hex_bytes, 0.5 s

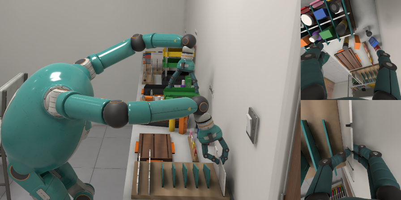R 274 670 1252, 39 92 -1, 92 -39 -1, 0, tips 0 -8 144, 12 7 146, -12 7 146. L 176 555 1783, -8 98 -15, 86 -1 -52, 126, tips 0 75 145, 12 -74 147, -12 -74 147. Base. Camera 754, 1 33 94, 100 -2 0

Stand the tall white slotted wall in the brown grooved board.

81E85B6F1800800800FFF800800800800800800800800800800800800800800800000800800800800800800800800800800800800
